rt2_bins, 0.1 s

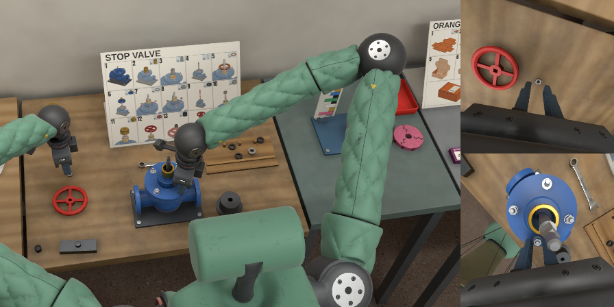R 538 -12 926, 3 6 -100, 88 -47 0, 20. L 747 281 832, 0 -7 -100, 100 -6 0, 25. Base. Camera -459 309 2437, 56 -25 -79, -29 -95 10

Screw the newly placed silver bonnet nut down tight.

0 128 128 128 128 128 165 210 128 128 128 128 128 128 197 128 128 128
